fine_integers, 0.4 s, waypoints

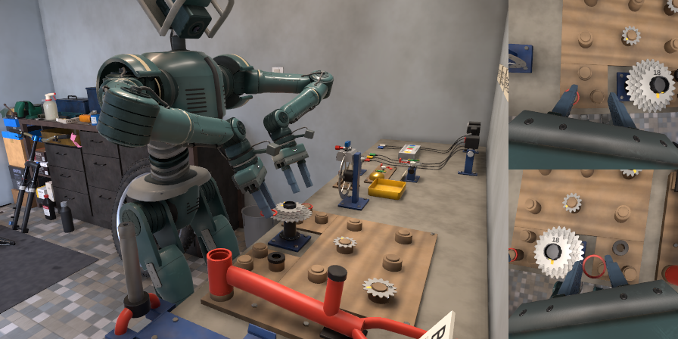R 371 -105 121, 41 15 -90, 34 -94 0, 42. L 363 113 109, 45 -9 -89, -20 -98 0, 56. Base. Camera 777 -834 469, -50 82 -28, 86 51 -3
37103,-10529,12065,-29428,-5170,-6716,4212,36280,11339,10918,29887,-2968,7282,5638,0,0,0

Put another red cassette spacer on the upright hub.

38342,-2914,13371,-28382,-7839,-6533,3721,35454,16000,7389,30000,-3137,7034,5642,-21,-6,0
